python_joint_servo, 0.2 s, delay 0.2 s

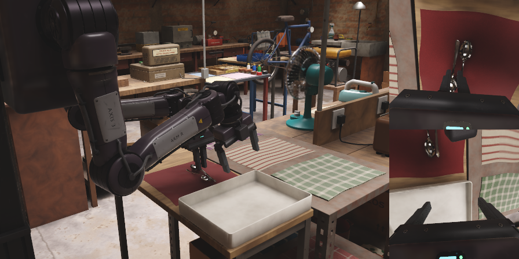R joints 2 2 -7 108 -7 -92 -76, 510 -179 121, 31 0 -95, 95 0 31, 110. L joints 19 -7 -17 73 -45 -89 -26, 507 11 35, 6 -6 -100, -100 0 -6, 13. Torso joints 867. Base. Camera -176 -902 526, 56 77 -30, 80 -59 -3
right.servo_j([0.039, 0.032, -0.121, 1.884, -0.121, -1.606, -1.323])
right.gripper.move(0.110)
left.servo_j([0.338, -0.127, -0.298, 1.272, -0.790, -1.548, -0.462])
left.gripper.move(0.013)
torso.move(0.867)
base.move(0.000, 0.000, 0.000)

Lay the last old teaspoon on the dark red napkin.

left.servo_j([0.292, -0.099, -0.322, 1.391, -0.786, -1.552, -0.420])
